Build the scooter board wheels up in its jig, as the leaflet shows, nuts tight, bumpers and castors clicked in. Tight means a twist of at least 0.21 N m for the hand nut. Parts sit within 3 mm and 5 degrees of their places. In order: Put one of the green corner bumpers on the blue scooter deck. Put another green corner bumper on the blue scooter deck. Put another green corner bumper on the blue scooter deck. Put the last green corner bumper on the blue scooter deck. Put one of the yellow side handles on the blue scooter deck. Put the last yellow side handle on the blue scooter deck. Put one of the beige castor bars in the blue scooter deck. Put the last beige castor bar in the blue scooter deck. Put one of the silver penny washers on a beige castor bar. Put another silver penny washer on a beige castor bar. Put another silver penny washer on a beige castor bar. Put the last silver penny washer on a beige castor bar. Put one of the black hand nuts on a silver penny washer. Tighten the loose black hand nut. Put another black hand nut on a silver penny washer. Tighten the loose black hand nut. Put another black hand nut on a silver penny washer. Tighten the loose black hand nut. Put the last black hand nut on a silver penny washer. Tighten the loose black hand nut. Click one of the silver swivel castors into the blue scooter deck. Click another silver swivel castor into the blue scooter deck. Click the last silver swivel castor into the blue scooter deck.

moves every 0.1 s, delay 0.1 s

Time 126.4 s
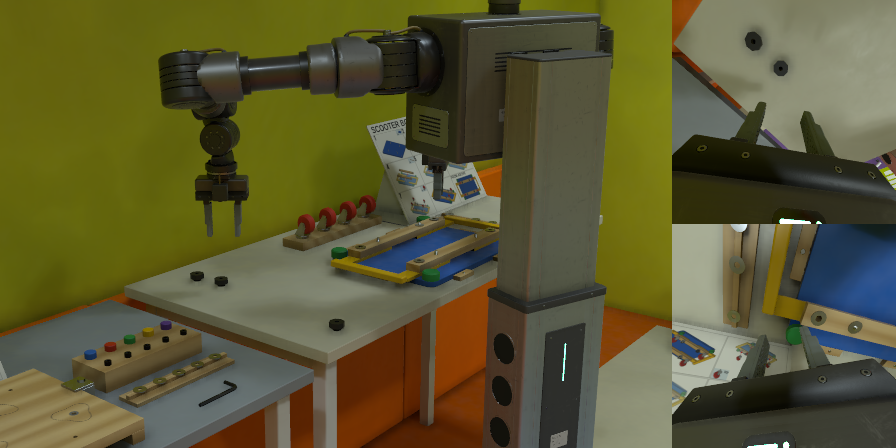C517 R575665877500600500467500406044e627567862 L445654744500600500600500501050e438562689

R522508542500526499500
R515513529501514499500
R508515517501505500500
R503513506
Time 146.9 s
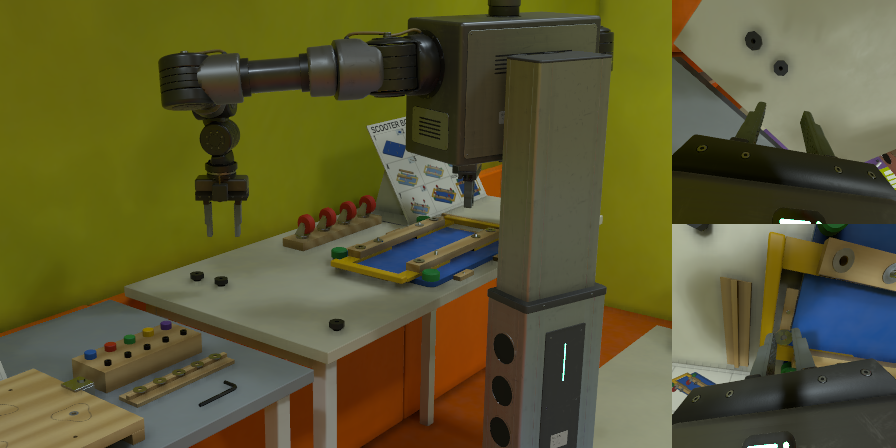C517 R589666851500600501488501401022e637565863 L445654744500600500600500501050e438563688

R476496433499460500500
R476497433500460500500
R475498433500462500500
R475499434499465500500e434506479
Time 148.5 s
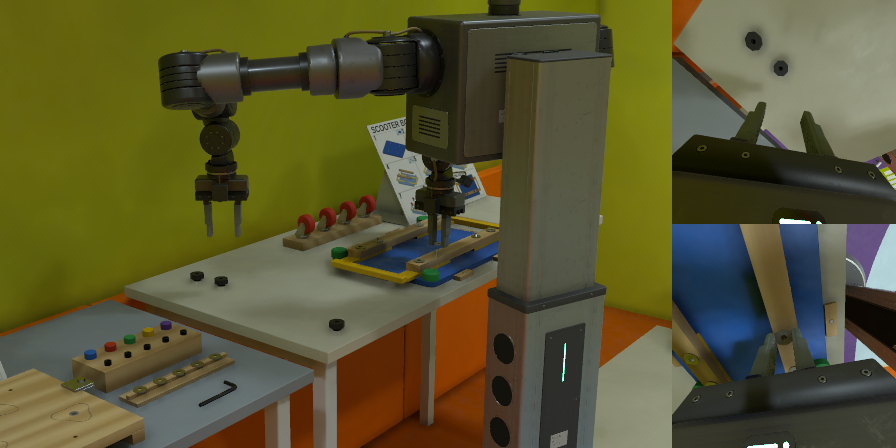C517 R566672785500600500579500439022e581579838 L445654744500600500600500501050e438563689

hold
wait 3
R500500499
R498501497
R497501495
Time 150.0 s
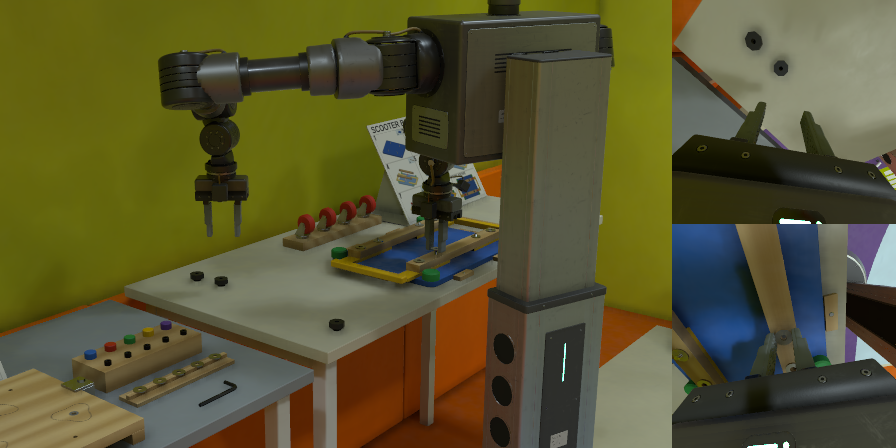C517 R564675781500600500579500439022e579581835 L445654744500600500600500501050e438563689

R501505501
hold
hold
R500500499
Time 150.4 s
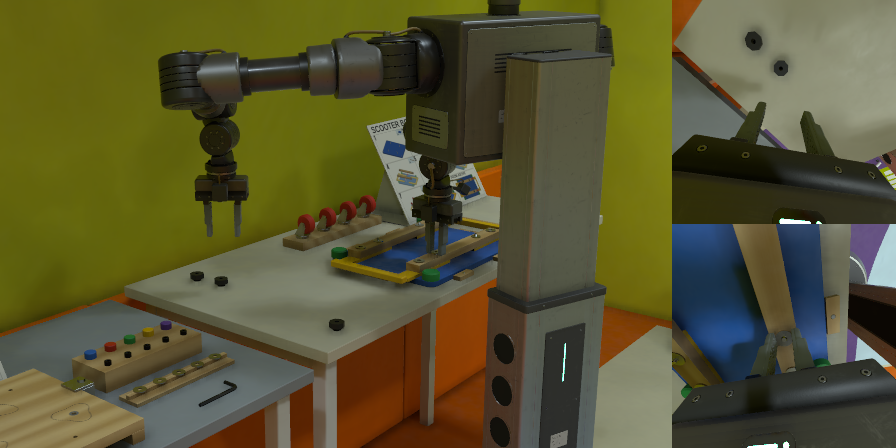C517 R564676782500600500579500439022e579582835 L445654744500600500600500501050e438563689

hold
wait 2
R500500500500500500528
hold
hold
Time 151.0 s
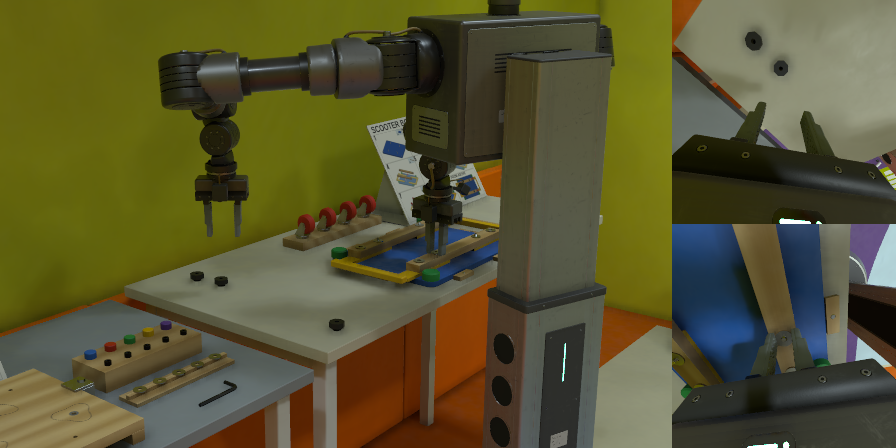C517 R564676782500600500579500439027e579583835 L445654744500600500600500501050e438563689

hold
hold
hold
R500495500 L498501503500496500500
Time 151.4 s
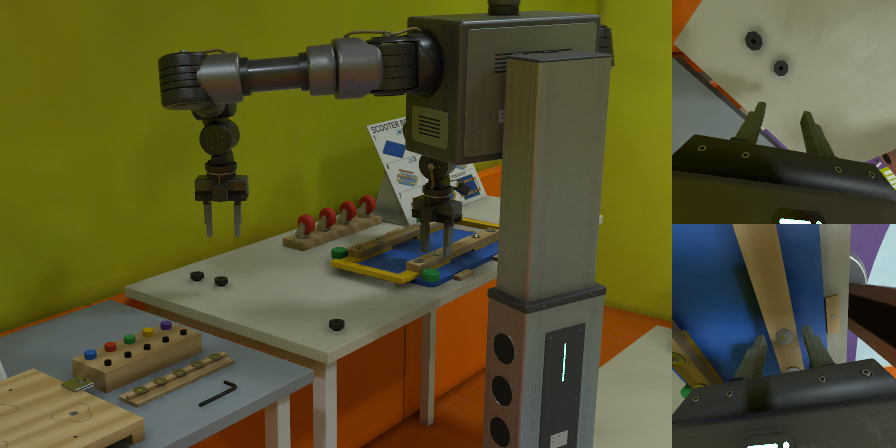C517 R564676782500600500579500439050e579583835 L445654744500600500600500501050e438563689

R500486500 L493504508500490500500
R507481508500502500500 L487508514500481500500
R519481521500505500500 L483510518500472500500
R530484535499509500500 L481511521500463500500
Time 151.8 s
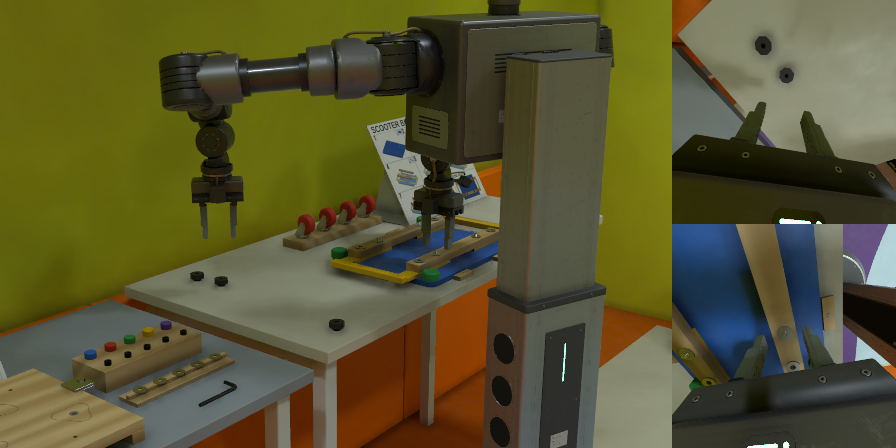C517 R567670785500600501577500436050e582577838 L440657748500600500597500525050e438564693

R539488544499512500500e550483539 L480511523500455500500
R544492549500515500500e560485539 L480512524500452501500
R545495550500517500500e569487536 L481514522500453501500
R545496550500519500500 L482516520500457501500
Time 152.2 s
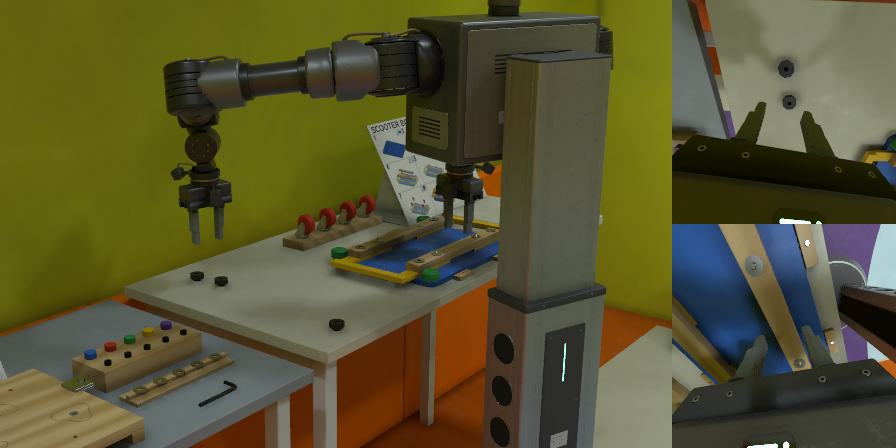C517 R583666804500600500563500423050e604571854 L432662758500600500564500577050e438569703

R545497550500520500500 L484520516500462500500
R545497551500521500500 L488521512500472500500
R545498551500521499500 L493520507500484501500
R545499550500521499500e579486503 L497516504500494501500
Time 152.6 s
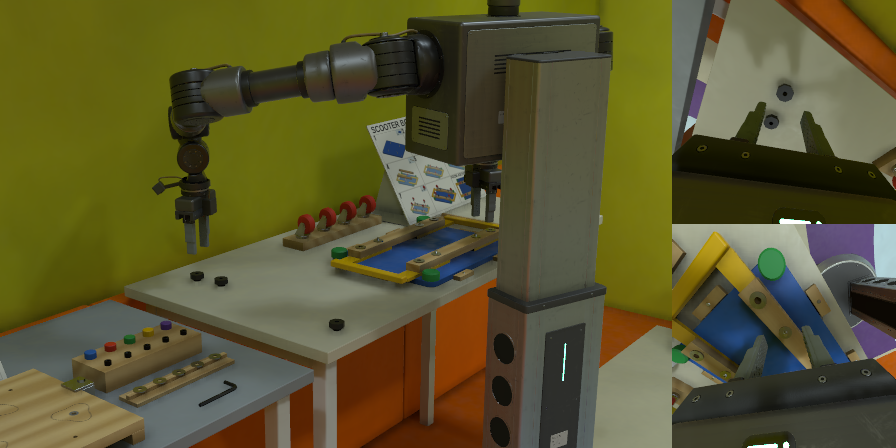C517 R600665824500600500539500408050e637567863 L427670763500600500528500596050e440574710

R545500550500520500500 L499510501
R545500550500519500500 L500505500
R545501550501518500500
R544502549501515500500
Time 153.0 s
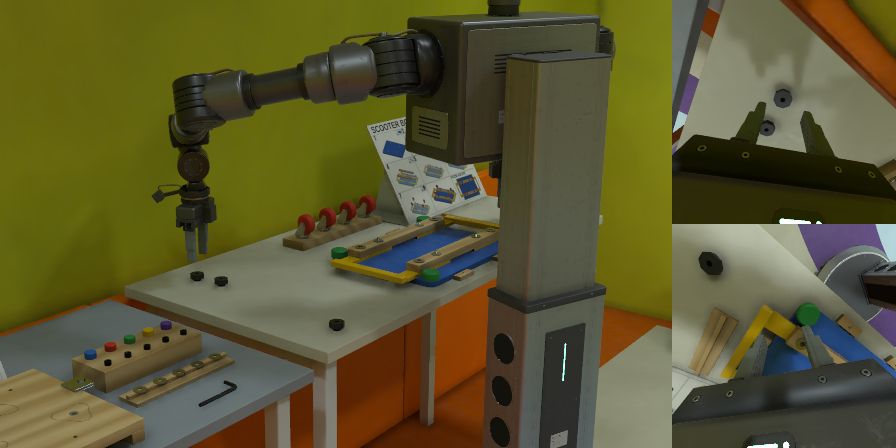C517 R617665845500600500513500401050e667563860 L427673763500600500527500596050e440576711

R542505548500513500500e544494485
R537507543500509500500
R532510537500505500500
R524512527
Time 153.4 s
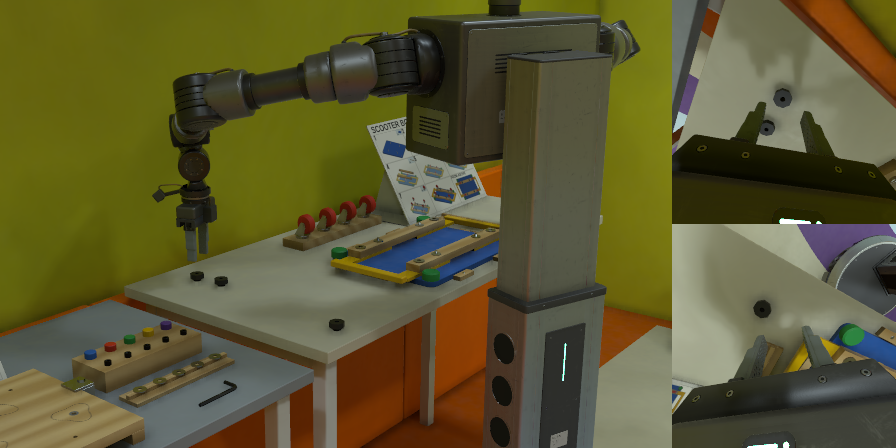C517 R632668862500600499500499400050e681562855 L427673763500600500527500596050e440576711

R515514518
R508512509
R503508503
R501504500
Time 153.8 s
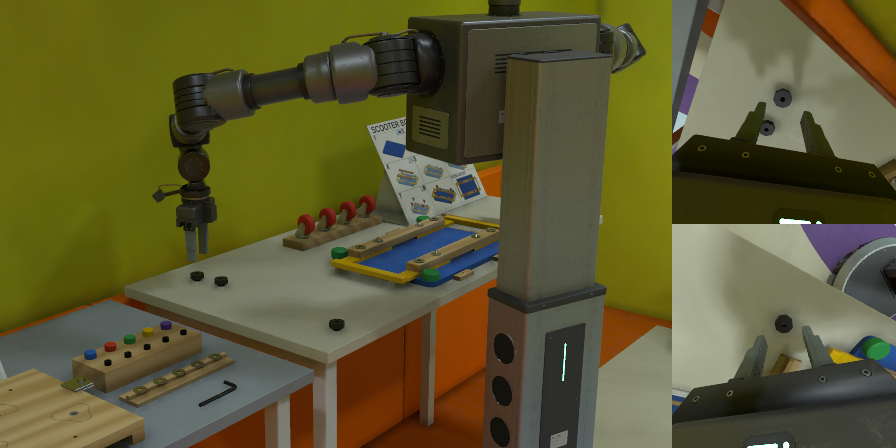C517 R636673867500600499500499400050e682564854 L427673763500600500527500596050e440576711

hold
R500500500
L500500500
hold
L500501500500501500500
L499504499500509500500
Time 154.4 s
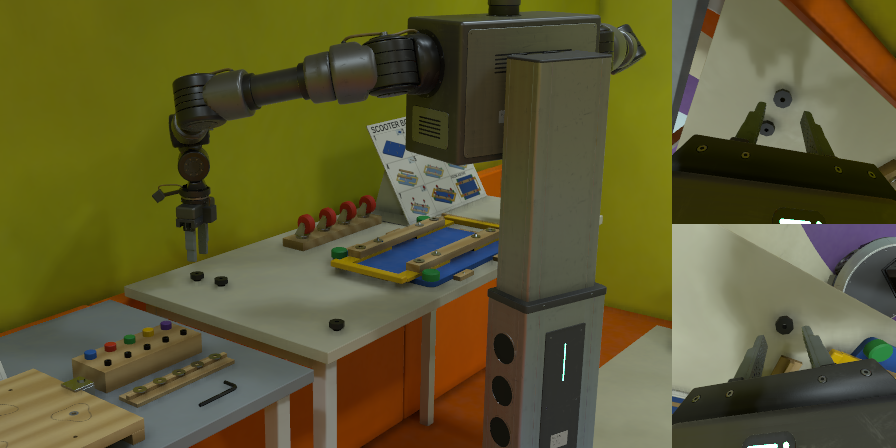C517 R637673867500600500500500400050e682565854 L426673763500600500527500596050e440576711

L498508498500516500500
L497516498500516500500
L498523499500510500500
L500525499500505500500
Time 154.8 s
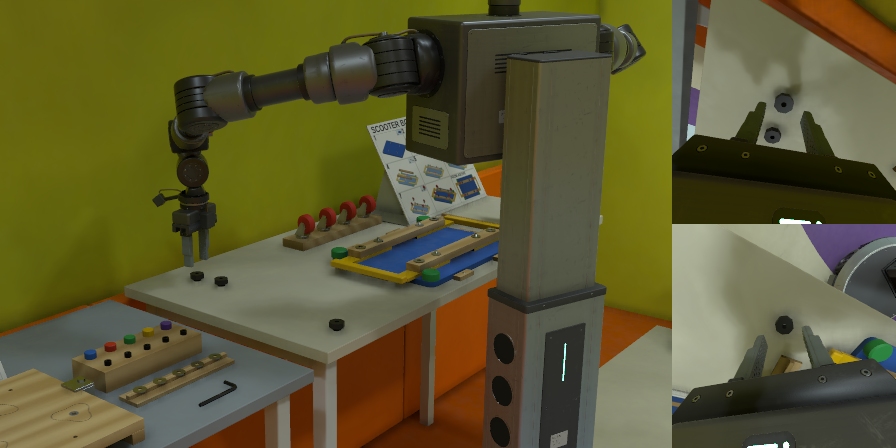C517 R637673867500600500500500400050e682564854 L426679762500600500545500589050e441578713

L500521500
L500514500
L500508500
hold
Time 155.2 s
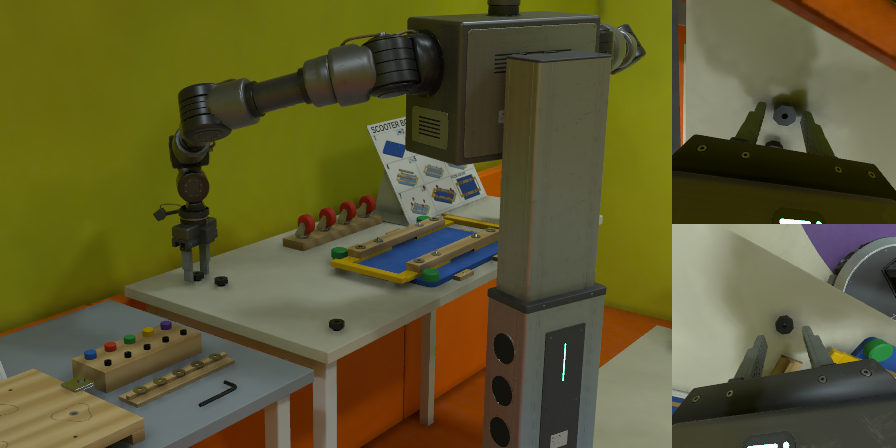C517 R636673867500600500500500400050e682564854 L426685762500600500546500589050e442582714

L500501500
hold
hold
L500500500500500500473
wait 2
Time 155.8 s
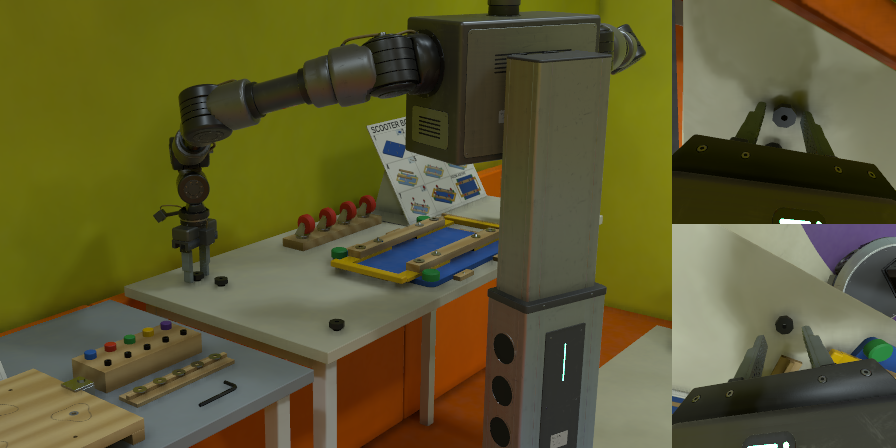C517 R636673867500600500500500400050e682564854 L425686762500600500546500589044e442582715

hold
hold
hold
L501495500
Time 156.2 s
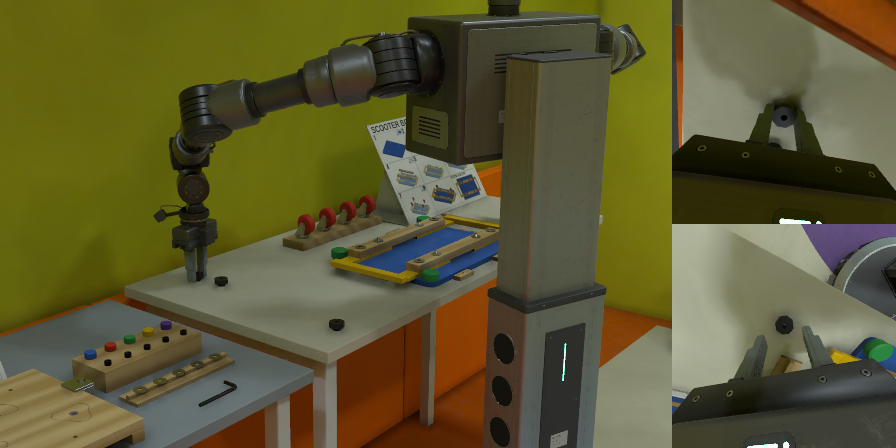C517 R636673867500600500500500400050e682564854 L425686762500600500546500589029e442582715

L501486500500498500500
L506474503500493500500
L516465507500486500500e494480496
L531464514500478500500e496483499
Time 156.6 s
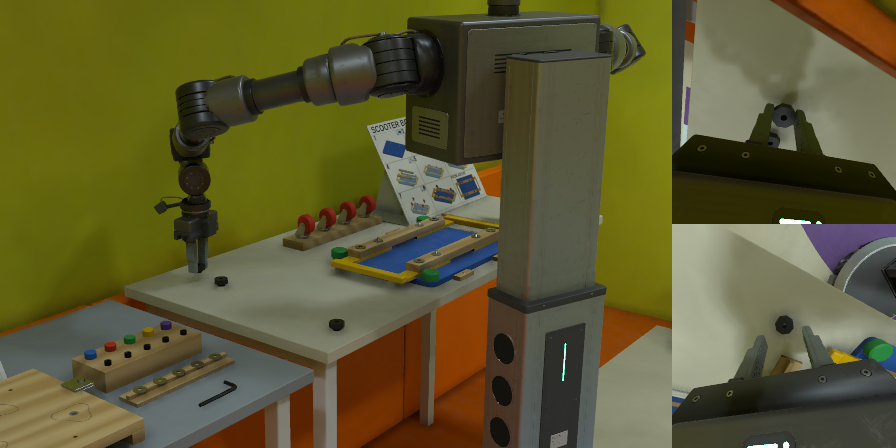C517 R636673867500600500500500400050e682565854 L427679763500600500541500591029e441580713

L547468521500469500500
L558476526500461499500
L562483529500456499500e506494532
L564489529499453499500e508490539
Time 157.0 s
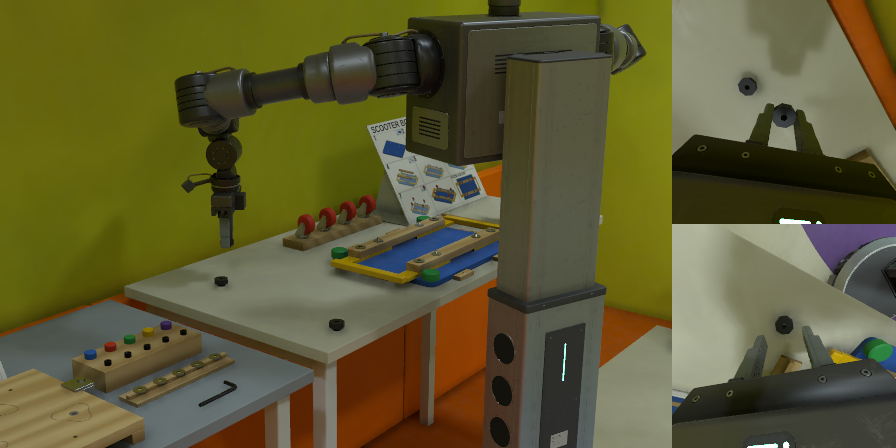C517 R637673867500600500500500400050e682565854 L449667773499600501489499599029e441575718

L564491529499451499500e512493545
L564494528500449499500e516492549
L565495529500448500500e521486555
L564496528500449500500e526488556
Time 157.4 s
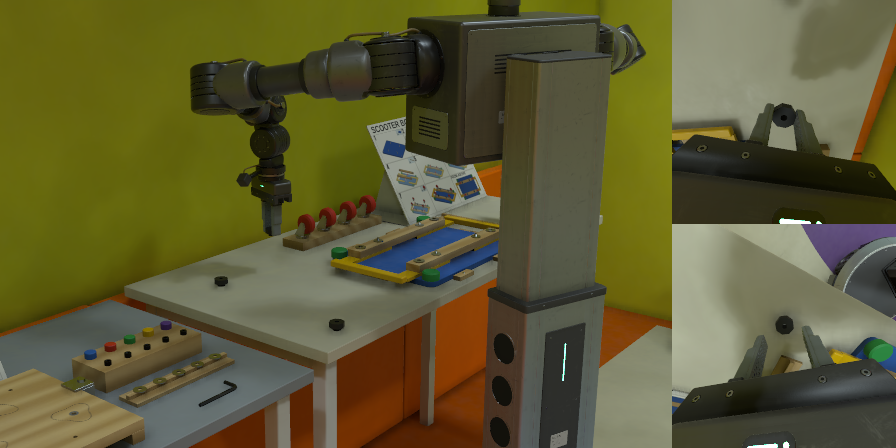C517 R636673867500600500500500400050e682565854 L471664784500600500435499576029e445572732

L565497529500450499500e531493555
L565499529500452499500e535499552
L565500529500455499500e540498552
L563502528500460500500e544505548
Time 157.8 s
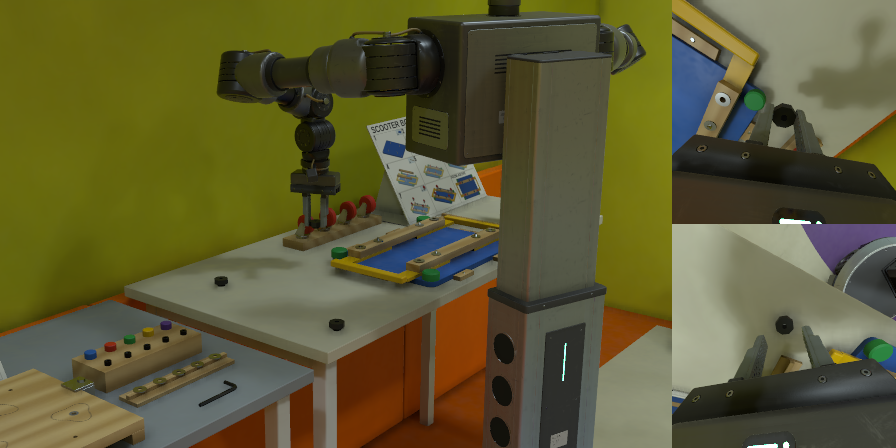C517 R636673867500600500500500400050e682565854 L499663798500600500401500512029e460569759

L560503528500467500500e545509542
L556506525500476500500e544513535
L547510520501487500500e540514528
L535512515e531513519
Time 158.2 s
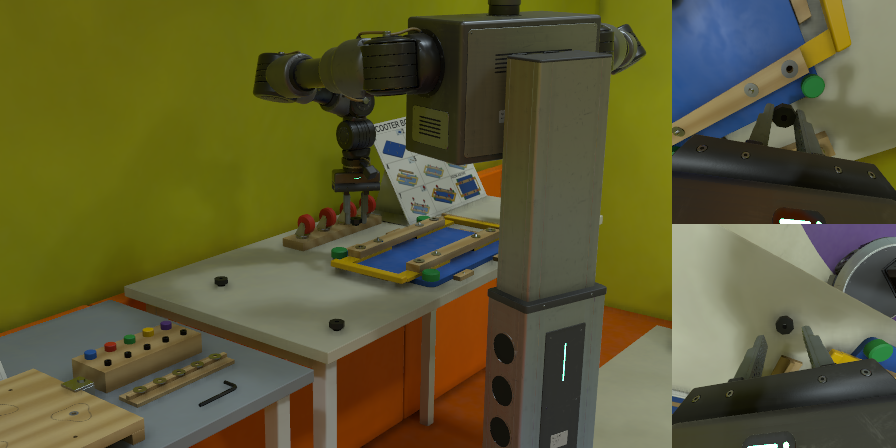C517 R637673867500600500500500400050e682564854 L521666808500600500403499478029e477573774

L522514510e521512511
L511512505e512510505
L504509502e505505502
L501504500e502502501
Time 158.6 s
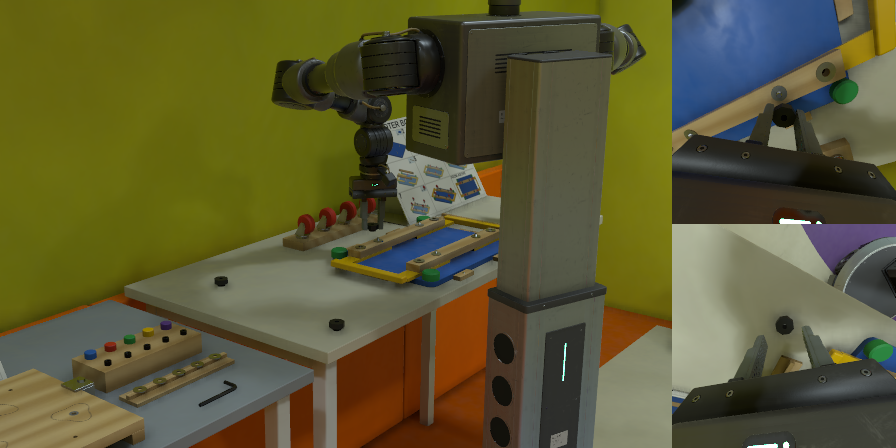C517 R637673867500600500500500400050e682565854 L527671811500600500403500477029e483577778

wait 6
L500500500
hold
hold
L501500499
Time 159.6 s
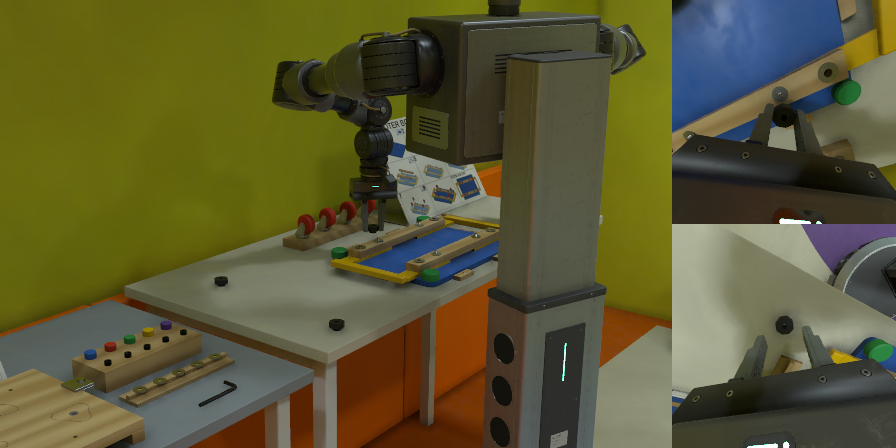C517 R637673867500600500500500400050e682565854 L527671811500600500403500477029e483577778

L502500497
L504500495
L504500495
L504500495
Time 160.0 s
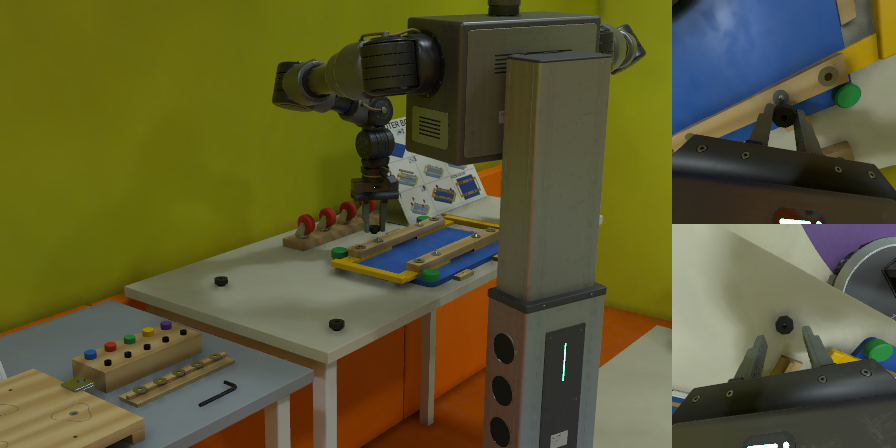C517 R637673867500600500500500400050e682565854 L529671810500600500403500477029e484578778

L504500496
L505500496
L505501496
L503503496
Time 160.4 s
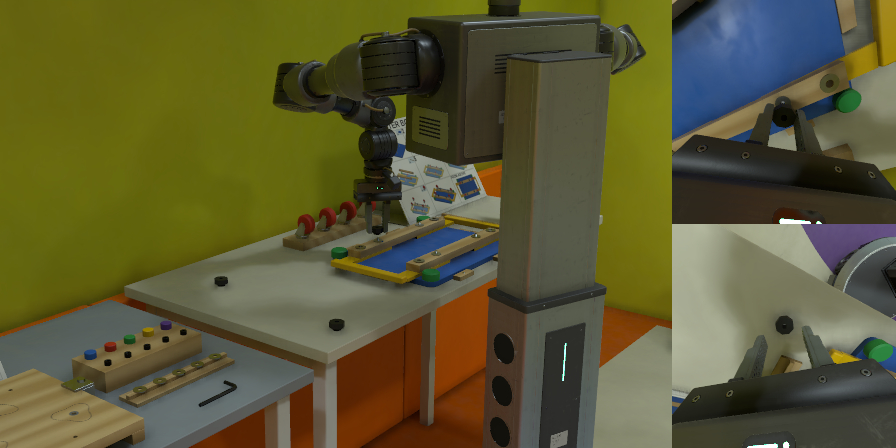C517 R637673867500600500500500400050e682565854 L530671808500600500403500477029e484578778

L501505498
L500506499
L500506500
L500504500
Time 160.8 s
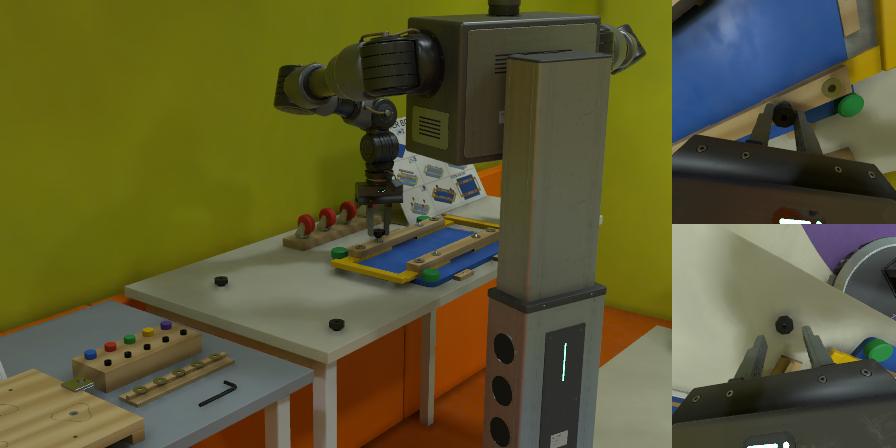C517 R636673867500600500500500400050e682565854 L531673808500600500403500477029e484580778

hold
hold
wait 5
L501500500500524500500
L501500500500549500500
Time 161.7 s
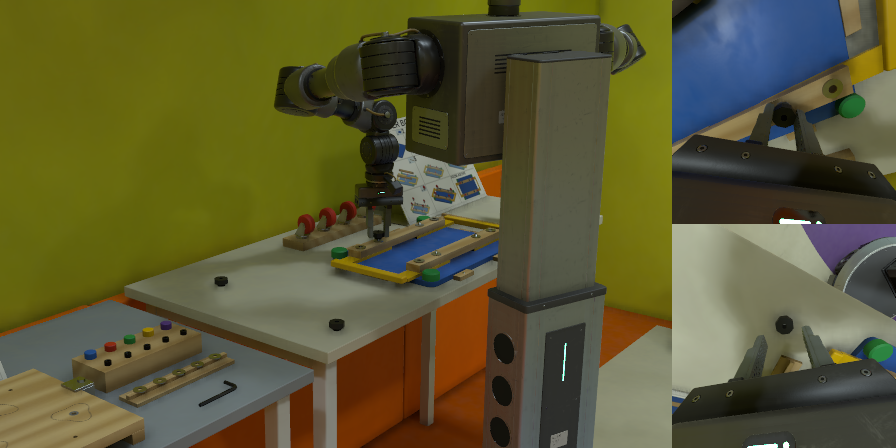C517 R636673867500600500500500400050e682565854 L531674808500600500403500477029e485580778

L501500500500562500500e504485506
L501500500499563500500
L501500500499564500500
L501500500500564500500e505483506
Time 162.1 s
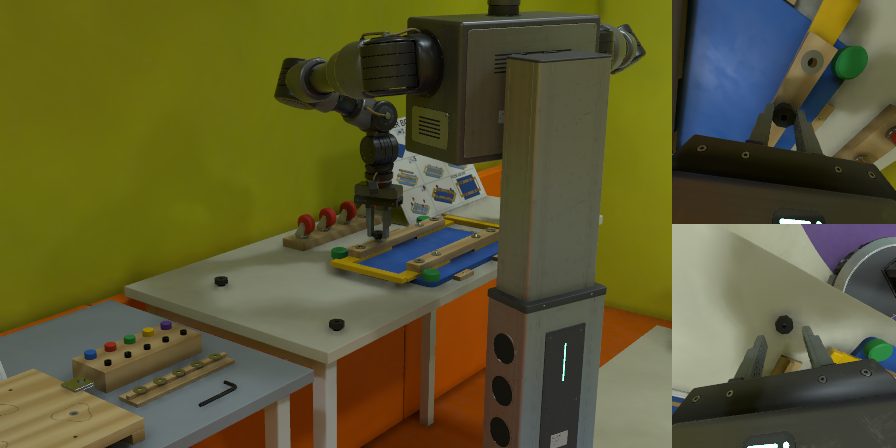C517 R636673867500600500500500400050e682564854 L531674808500600500418500558029e486574780

L501500500500564500500
L501500500500564500500
L501500500500564500500e509482507
L501500500500564500500
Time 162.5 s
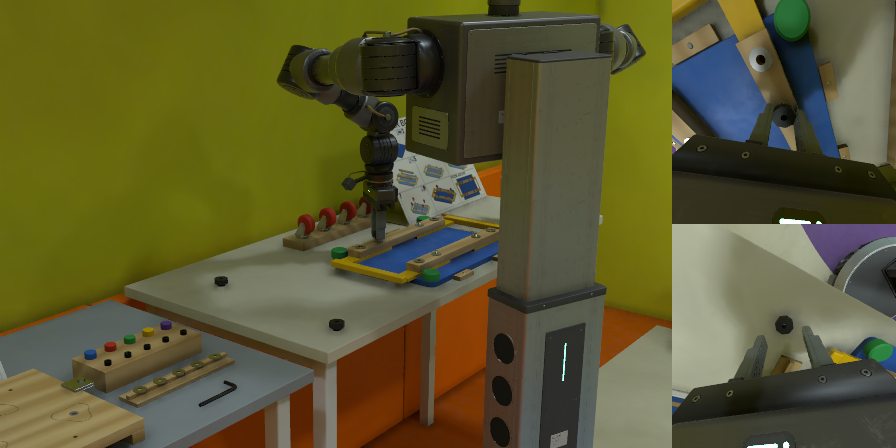C517 R636673867500600500500500400050e682565854 L530674808500600500493500600029e489567783

L501500500500564500500e506492504
L501500500500564500500e499504499
L501500500500564500500
L501500499500563500500e500500500
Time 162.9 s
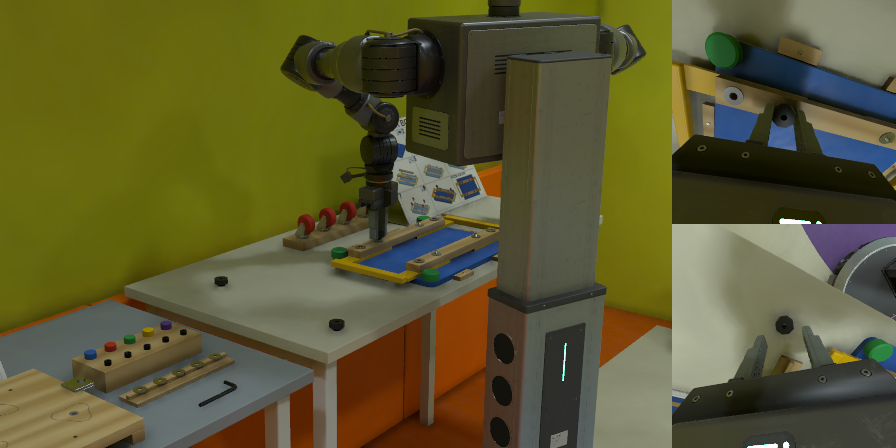C517 R636673867500600500500500400050e682564854 L531674808500600500572500570029e490565783

L501500499500564500500e500501500
L501500499500564500500e500502500
L501500499500564500500e500502500
L501500499500564500500e500500500
